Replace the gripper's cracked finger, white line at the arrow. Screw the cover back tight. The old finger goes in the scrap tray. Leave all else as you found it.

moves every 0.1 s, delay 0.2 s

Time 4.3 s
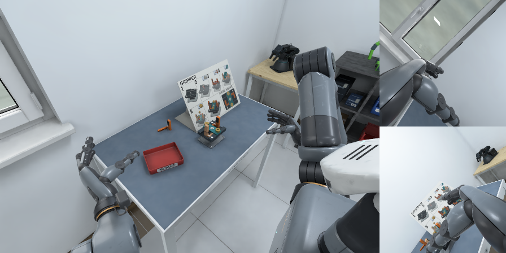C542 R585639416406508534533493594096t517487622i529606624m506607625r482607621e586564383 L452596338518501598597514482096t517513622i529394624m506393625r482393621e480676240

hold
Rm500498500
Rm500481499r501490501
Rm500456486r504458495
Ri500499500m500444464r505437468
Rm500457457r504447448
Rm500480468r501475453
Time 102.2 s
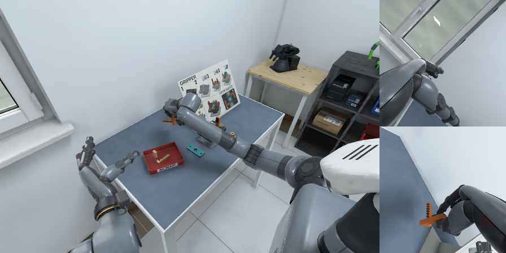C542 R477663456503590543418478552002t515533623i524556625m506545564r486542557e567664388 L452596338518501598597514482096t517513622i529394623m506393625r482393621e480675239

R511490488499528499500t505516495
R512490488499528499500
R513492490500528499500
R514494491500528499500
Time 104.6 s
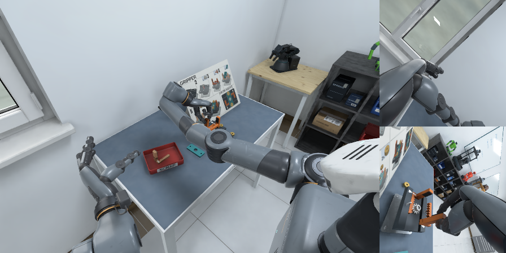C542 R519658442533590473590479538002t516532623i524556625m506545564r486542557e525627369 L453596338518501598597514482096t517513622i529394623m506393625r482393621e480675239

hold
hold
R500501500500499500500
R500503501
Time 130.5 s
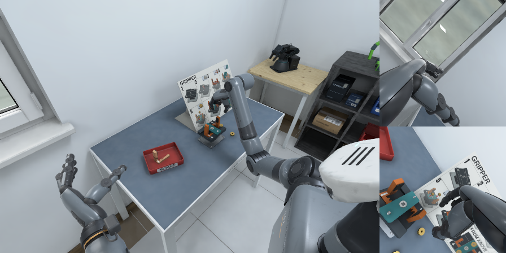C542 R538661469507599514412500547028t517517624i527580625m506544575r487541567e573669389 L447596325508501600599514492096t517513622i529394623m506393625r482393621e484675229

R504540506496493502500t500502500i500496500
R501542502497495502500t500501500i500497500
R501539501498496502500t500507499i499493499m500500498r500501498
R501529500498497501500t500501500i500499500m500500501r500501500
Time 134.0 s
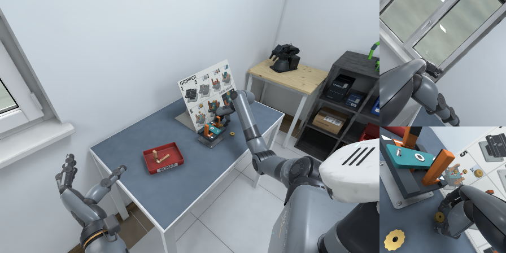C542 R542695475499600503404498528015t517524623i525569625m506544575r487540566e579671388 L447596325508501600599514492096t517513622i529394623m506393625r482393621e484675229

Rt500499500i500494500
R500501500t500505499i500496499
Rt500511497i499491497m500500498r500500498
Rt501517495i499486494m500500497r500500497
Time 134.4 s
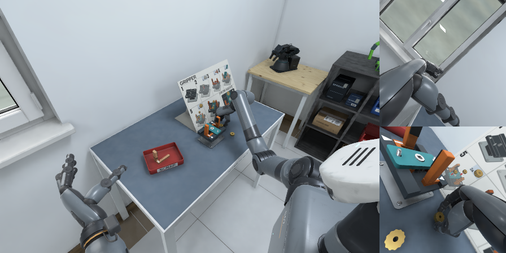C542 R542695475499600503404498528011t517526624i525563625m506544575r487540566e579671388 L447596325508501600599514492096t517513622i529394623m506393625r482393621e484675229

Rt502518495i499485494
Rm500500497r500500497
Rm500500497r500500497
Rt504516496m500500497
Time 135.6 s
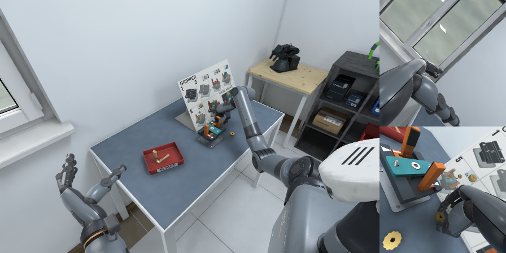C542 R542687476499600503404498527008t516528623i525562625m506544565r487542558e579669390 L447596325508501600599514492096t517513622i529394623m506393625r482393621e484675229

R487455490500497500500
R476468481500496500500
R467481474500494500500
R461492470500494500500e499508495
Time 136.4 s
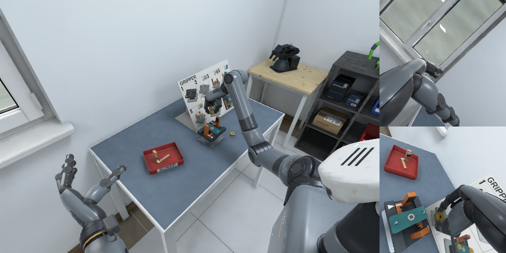C542 R524661461499600503401499515009t516528623i525562625m506545564r486543556e576664393 L446596325508501600599514492096t517513622i529394623m506393625r482393621e484675229

R497518498
R500508499
hold
hold
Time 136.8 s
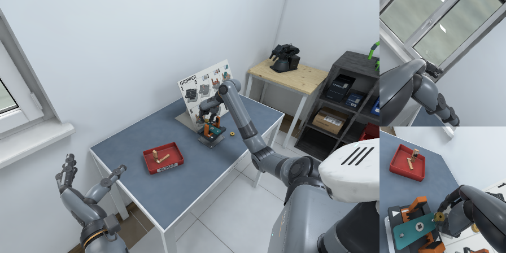C542 R519672457498600502401498511009t516528623i525562625m506545564r486543556e579669389 L447596325508501600599514492096t517513622i529394623m506393625r482393621e484675229

hold
R500500500
R501501500
R501502500
R501503500
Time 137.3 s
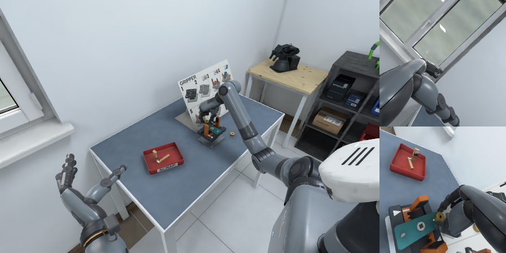C542 R520672457498600502401498511009t516528623i525562625m506545564r486543556e579669389 L447596325508501600599514492096t517513622i529394623m506393625r482393621e484675229

R500504500
R500504500
R500503499
R500503500
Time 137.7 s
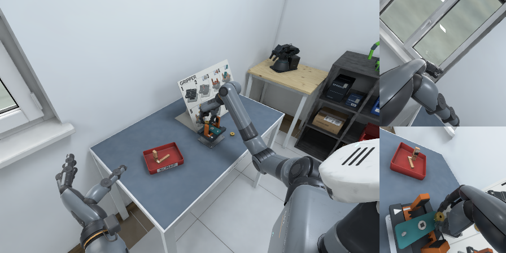C542 R520674457498600502401498511009t516528623i525562625m506545564r486543556e579670389 L447596325508501600599514492096t517513622i529394623m506393625r482393621e484675229

R500503500
R500502500
hold
hold
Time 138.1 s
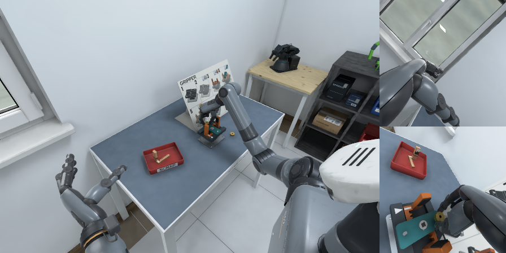C542 R520675457498600502401498511009t516528623i525562625m506545564r486543556e580670388 L447596325508501600599514492096t517513622i529394623m506393625r482393621e484675229

R500500501498504500500
R501499501496510501500
R501499501497518501500
R501499500499524500500
R501499500501527500500
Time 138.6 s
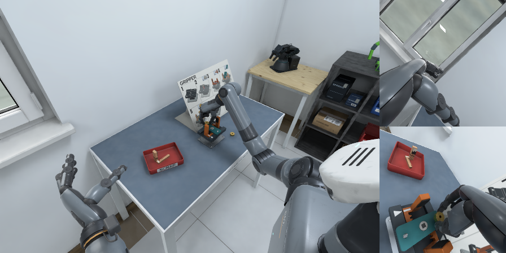C542 R520674457498600499402498518009t516528623i525562625m506545564r486543556e579671388 L447596325508501600599514492096t517513622i529394623m506393625r482393621e484675229

R501499500501527500500
R501499500500527500500
R500500500500526500500
R500500499500520500500
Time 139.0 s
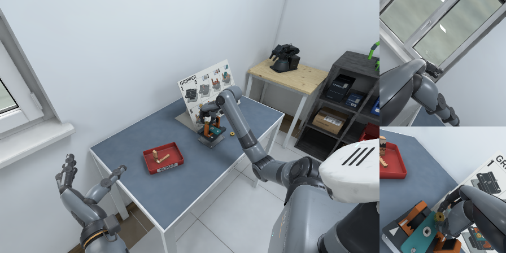C542 R520674457497600500416498554009t516528623i525562625m506545564r486543556e579676383 L447596325508501600599514492096t517513622i529394623m506393625r482393621e484675229

R500500499500513500500
R500499500500507499500t505516496
hold
hold
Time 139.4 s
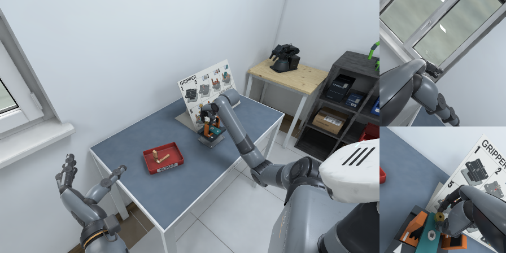C542 R520674457497600500436498577009t516528623i525562624m506545564r486543556e578679379 L447596325508501600599514492096t517513622i529394623m506393625r482393621e484675229

R500500500t503513497i499489496
R500500500500499500500t501504499i500496499
R500500501501498500500t499500500i500501500
R501500502502496499500t499499500i500501500
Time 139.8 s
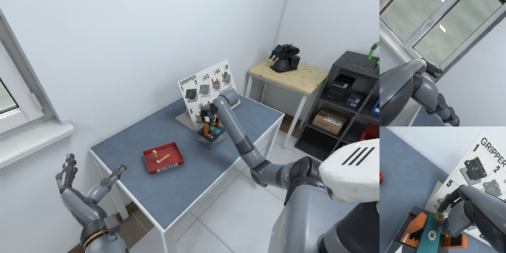C542 R521674457498600500438499578009t517528624i525562625m506545564r486543556e577678380 L447596325508501600599514492096t517513622i529394623m506393625r482393621e484675229

R503500503503492497500t500499500i500502500
R504501505503489496500t500498500i500502500
R504501506504488496500t500495500i500506500m500500502r500499502
R503500505504488497500t500497500m500499505r500499505
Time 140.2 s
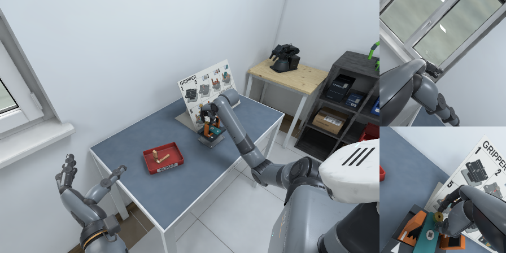C542 R521674458500600503432498574012t516526624i525564625m506545564r486543556e579678380 L447596325508501600599514492096t517513622i529394623m506393625r482393621e484675229

R502500502502493498500m500498507r500497506
Rm500499507r500498506
Rt501500500m500500506r500499505
Rr500500504
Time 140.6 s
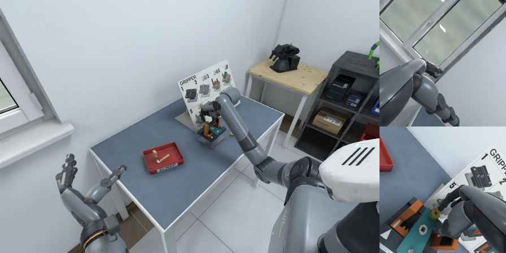C542 R523675460504600508422498562018t516522624i526569625m506544568r487541561e581677382 L447596325508501600599514492096t517513622i529394623m506393625r482393621e484675229

Rt501504500i500498500m500500503
Rt500506500i500496500
Ri500496500
Rt500505500i500496500
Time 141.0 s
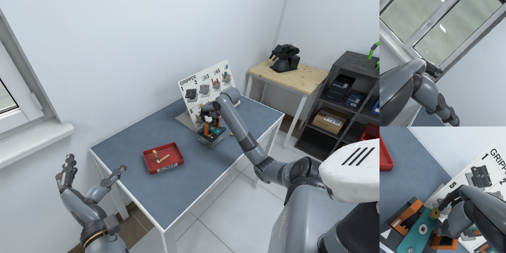C542 R523675460504600508422498562017t517523624i526569625m506544574r487540566e581677382 L447596325508501600599514492096t517513622i529394623m506393625r482393621e484675229

Rt500501500i500499500
Rt500505499i499495499m500500499
Rt500501500i500498500m500501500
Rt500504499i500497499
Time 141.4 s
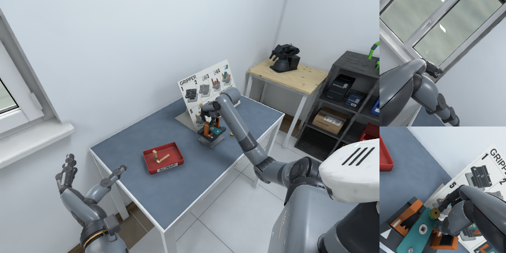C542 R523675460504600508422498562009t517529624i525565625m506543575r487540566e581677382 L447596325508501600599514492096t517513622i529394623m506393625r482393621e484675229

R500500501t501508498i500493498m500500498r500501498
R501500501t500501500i500499500m500499500r500500501
Rt500505499i499496499m500500498r500500499
Rt499495501i500504501m500500501r500500501
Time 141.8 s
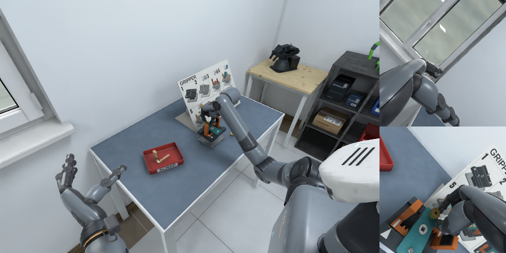C542 R523675460504600508422498562003t517533623i525561624m506544575r487540566e581676382 L447596325508501600599514492096t517513622i529394623m506393625r482393621e484675229

R499499500i500503501
R493499499r500500501
R486500497
R484500490
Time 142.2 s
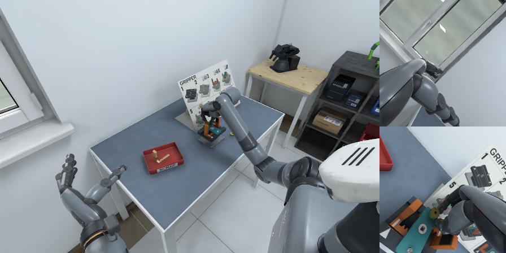C542 R523675460504600508422498562003t517533623i525561624m506544574r487540566e581676382 L447596325508501600599514492096t517513622i529394623m506393625r482393621e484675229

R486500483
R494500481t506505500
R503501485t508510499 L498501498
R513501498t506509499
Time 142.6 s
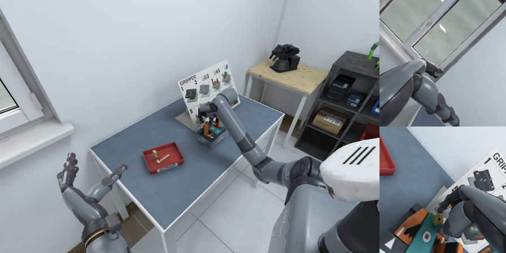C542 R519674457504600508422498562014t511523624i525563625m506544575r487540567e580677382 L447596326509501600599515491096t517513622i529394623m506393625r482393621e484675230

R519501510t501503499
R515500517t499499500
R507500519i499495499 L501499501
R496501512t499503500i499490498 L502499502
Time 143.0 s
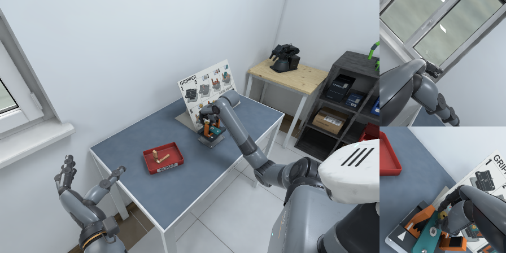C542 R521675455504600508421498562007t519532623i525567626m506544575r487540567e582679380 L446596324508501600599514492096t517513622i529394623m506393625r482393621e484675229

R486500502t500509498i499488497m500500497r500500497 L501500502
R483499490t499499500i500500501m500500501r500500501
R484499482i500503501m500500501r500500501 L499500498
R492499480t505500500i500505501
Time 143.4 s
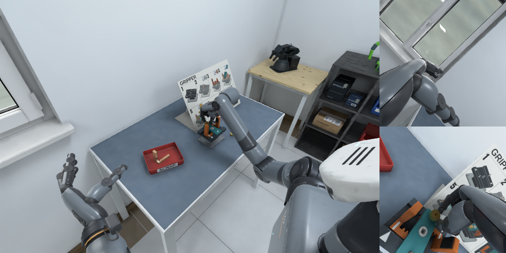C542 R521675460504600508422499562003t516532623i525559624m506544574r487540566e580676383 L447596326508501600599514492096t517513622i529394623m506393625r482393621e484675230

R501499484500499500500 L497500496
R511500497t506507499
R518501510t502502500 L500500500
R515501517t500501500 L502500502
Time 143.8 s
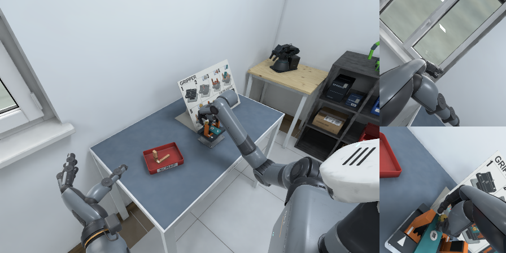C542 R519674453504600508421498562008t516529624i525562625m506544575r487540567e581679380 L447596325509501600599514491096t517513622i529394623m506393625r482393621e484675229

R508500520500501500500i500496499 L502500502
R497500512t499500500i499492498e492495505 L502499502
R486500501 L501499501
R482500490i500499500
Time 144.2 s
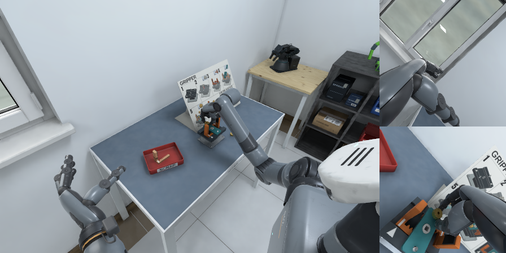C542 R523675459504600508421498562007t517531623i525565625m506544575r487540567e582677382 L446596325508501600599514492096t517513622i529394623m506393625r482393621e484675229

R485499483t501501500
R493500481 L499500498
R502500486t506509499i500501500
R512500498t505509499 L498501498
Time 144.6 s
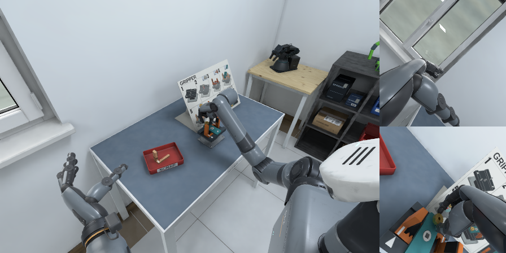C542 R519675457504600508422498562013t512523624i525562625m506544575r487540567e579677381 L447596326509501600599515491096t517513622i529394623m506393625r482393621e484675230

R517500509t501503499
R512500516t500499500
R506501519t499498500i500495499 L502499502
R503501513t498499500i499493499 L502499503
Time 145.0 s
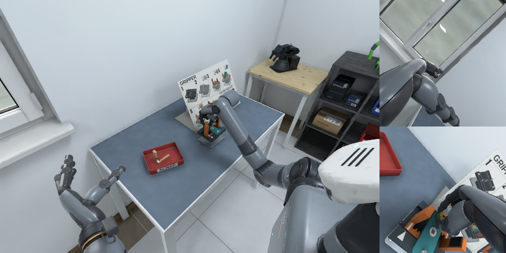C542 R521674455504600508421498561006t518532623i525566626m506544575r487540567e581679380 L446596324508501600599514492096t517513622i529394623m506393625r482393621e484675229

R502500504t499500500
Ri500499500
R499499499i500501500
R497500500 L500500499
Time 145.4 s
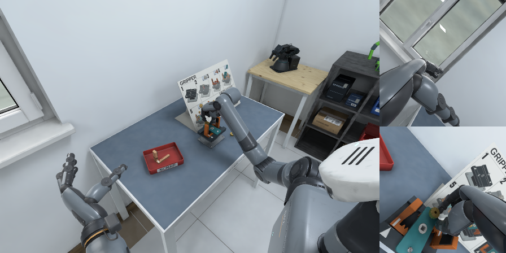C542 R523675460504600508422498562006t517530623i525561625m506544575r487540567e581677382 L447596325508501600599514492096t517513622i529394623m506393625r482393621e484675229

R492500500
R486499498
R485499490
R486500483
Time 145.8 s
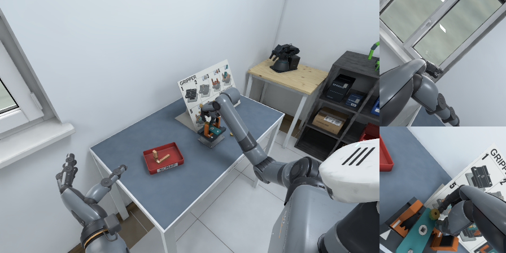C542 R522675460504600508422498562006t517530624i525562625m506544575r487540567e580676382 L447596325508501600599514492096t517513622i529394623m506393625r482393621e484675229

R493500481t506506499 L499501498
R503500485t508510499
R513500498t506510498 L498500498
R518501510t501503500 L500499500
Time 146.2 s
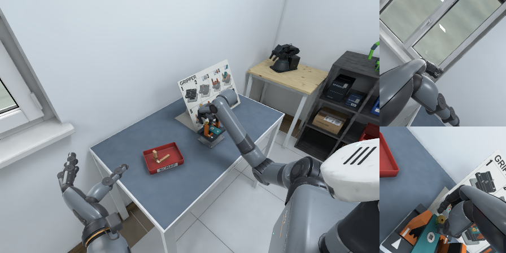C542 R518675455504600508422498562012t514524624i525562625m506544575r487540567e579678380 L447596325509501600599515491096t517513622i529394623m506393625r482393621e484675229

R515501517t499499500 L502499502
R508501519 L501500502
R497501513t498499500i499493499 L502500503
R486500502
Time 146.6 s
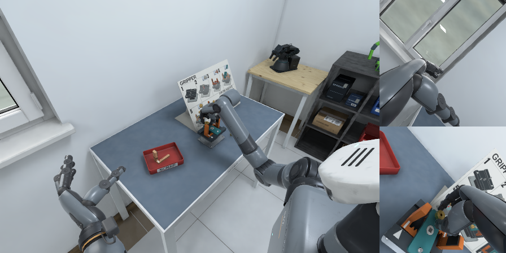C542 R522675457504600508421498561008t518531623i525568626m506544575r487540567e581678381 L446596324508501600599514492096t517513622i529394623m506393625r482393621e484675229

R483499490i500499500
R485499482t501501500 L499500498
R493499481t505505500i500501500 L499500498
R502500486t507509499 L498500497
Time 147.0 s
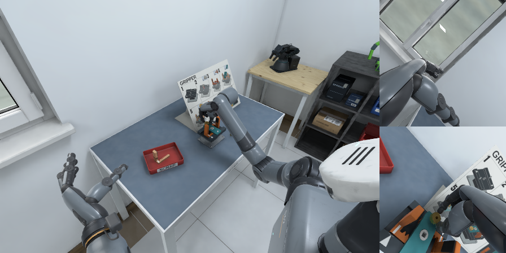C542 R520675459504600508422498562010t513526624i525561625m506544575r487540567e580676382 L447596326509501600599514491096t517513622i529394623m506393625r482393621e484675229

R512500498t505509499
R518500509t501503499
R514500516t499499500 L501500501
R508501519 L501500502
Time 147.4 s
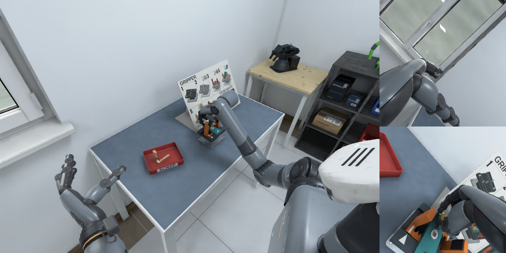C542 R520675454504600508421498562005t518531624i525562625m506544575r487540567e581679380 L446596325508501600599514492096t517513622i529394623m506393625r482393621e484675229

R497501513i499492498 L502500503
R486500502
R482499490i500499500
R484499482 L499500498
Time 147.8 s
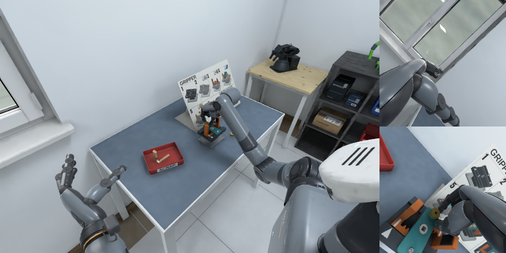C542 R522675460504600508421498562006t517531623i525563625m506544575r487540567e581676382 L447596325508501600599514492096t517513622i529394623m506393625r482393621e484675229

R493499481t505505500
R503500486t507510499i500501500 L498500497
R513500498t505510499
R518501509t501503499 L500500500
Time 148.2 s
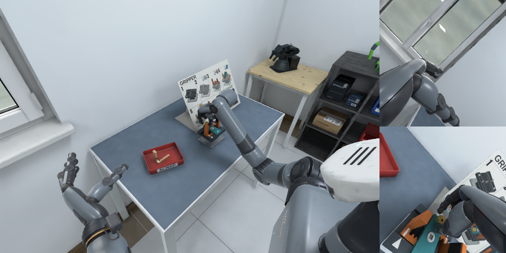C542 R518675455504600508422498562012t514524624i525562625m506544575r487540567e580678381 L447596326509501600599515491096t517513622i529394623m506393625r482393621e484675229

R514500516t499499500
R508500520 L501500502
R497501513t498499500i499492499 L502499503
R486501502
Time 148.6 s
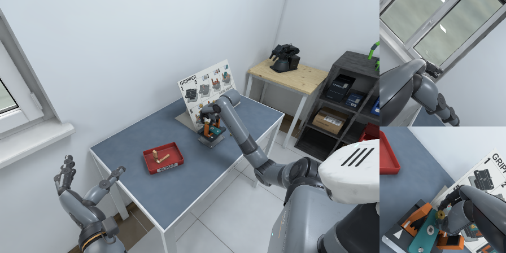C542 R522675457504600508421498561008t518531623i525568626m506544575r487540567e582678381 L446596324508501600599514492096t517513622i529394623m506393625r482393621e484675228

R482499490i500499500
R485499482t501501500i500501500 L499501498
R493499481t505505500
R503500486t507509499 L498500497
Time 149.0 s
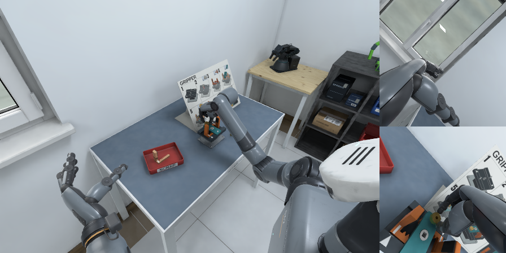C542 R520675459504600508422498562010t512526624i525561625m506544575r487540567e580676382 L447596326509501600599514491096t517513622i529394623m506393625r482393621e484675229

R512500498t506509499
R518500509t502503499
R514500516t499500500
R508500520t498498500 L502500502
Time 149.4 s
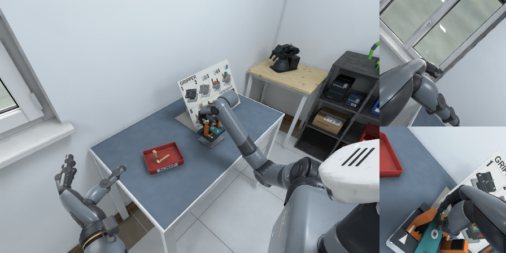C542 R520675454504600508421498562005t518531624i525562625m506544575r487540567e581679380 L446596324508501600599514492096t517513622i529394623m506393625r482393621e484675229

R497501513i499493498 L502500503
R487500502
R482499490i500499500
R484499482 L499500498
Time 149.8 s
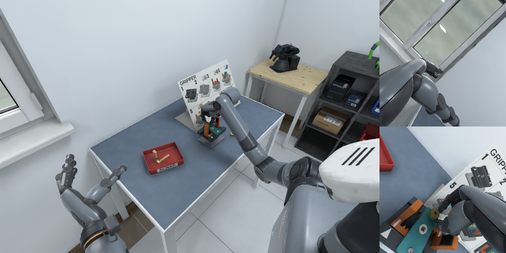C542 R522675460504600508421498562006t517531623i525563625m506544575r487540567e581676383 L447596325508501600599514492096t517513622i529394623m506393625r482393621e484675229

R493499481t505505500e497508490
R503500486t507510499 L498500497
R512500498t505509499
R518501509t501503499
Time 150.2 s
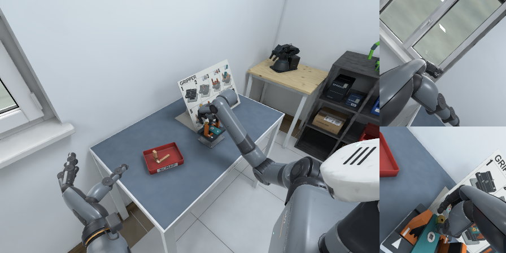C542 R518675455504600508422498562012t514524624i525562625m506544575r487540567e580678380 L447596326509501600599515491096t517513622i529394623m506393625r482393621e484675229

R515500517t499499500
R508501519 L502500502
R497501512i499493498 L502500503
R487500502
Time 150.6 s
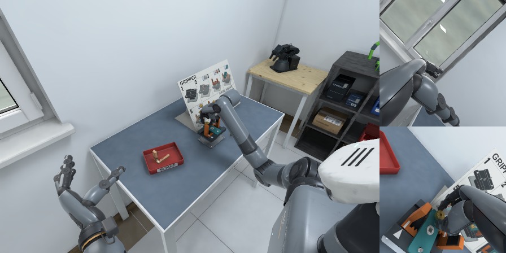C542 R522675457504600508421498561008t518531623i525568626m506544575r487540567e581678381 L446596324508501600599514492096t517513622i529394623m506393625r482393621e484675228

R483499491i500499500
R484499482i500501501
R493499481t504505499 L499500498
R503500486t506509499i500501500 L498500497
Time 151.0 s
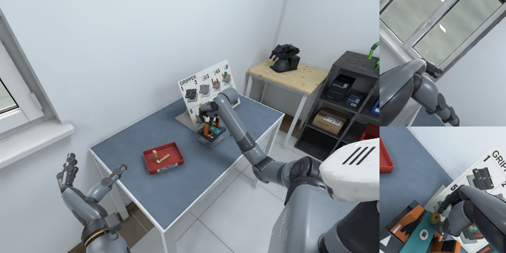C542 R520675459504600508422498562010t513526624i525561624m506544575r487540567e579677382 L447596326509501600599514491096t517513622i529394623m506393625r482393621e484675229

R512500498t505509499
R517500509t502503500
R512500516t499500500
R506501518t498498500i499495499 L502500502
